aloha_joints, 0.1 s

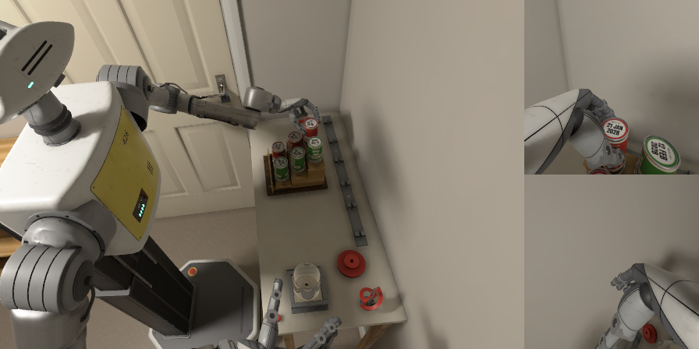R joints -13 35 20 136 -119 49 -83, 476 -255 1266, 54 84 1, 78 -49 -38, 104, tips 9 -10 133, 25 112 135, 7 113 135, -11 113 131. L joints -12 47 -11 114 4 -38 93, 554 444 1023, 51 -40 -76, -74 -66 -15, 47, tips 13 -15 134, 26 -78 136, 7 -77 135, -11 -47 60. Torso joints 924. Base. Camera 464 -420 1894, -8 60 -80, 99 0 -11
[-0.210, 0.815, -0.191, 1.986, 0.070, -0.666, 1.625, 0.45, 0.013, -0.015, 0.134, 0.026, -0.078, 0.136, 0.007, -0.077, 0.135, -0.011, -0.047, 0.060, -0.221, 0.609, 0.351, 2.374, -2.071, 0.854, -1.452, 1.00, 0.009, -0.010, 0.133, 0.025, 0.112, 0.135, 0.007, 0.113, 0.135, -0.011, 0.113, 0.131, 0.924, 0.000, 0.000, 0.000]

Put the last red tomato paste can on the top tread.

[-0.200, 0.820, -0.201, 1.980, 0.075, -0.679, 1.621, 0.31, 0.011, -0.039, 0.130, 0.025, -0.067, 0.133, 0.006, -0.067, 0.131, -0.011, -0.046, 0.060, -0.222, 0.609, 0.351, 2.374, -2.071, 0.854, -1.452, 1.00, 0.009, -0.010, 0.133, 0.025, 0.112, 0.135, 0.007, 0.113, 0.135, -0.011, 0.113, 0.131, 0.924, 0.000, 0.000, 0.000]
